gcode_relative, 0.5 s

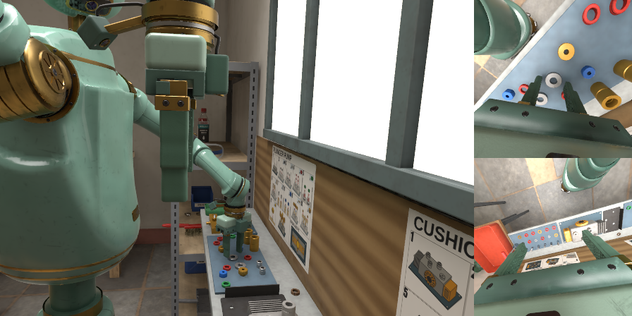R 276 -401 414, 0 0 -100, 0 100 0, 110. L 398 223 29, -1 0 -100, 80 60 -1, 43. Base. Camera 299 -715 480, 11 98 -16, 99 -10 3

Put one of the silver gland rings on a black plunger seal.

T2 G91 G1 X-0.4 Y0.6 Z-12.6
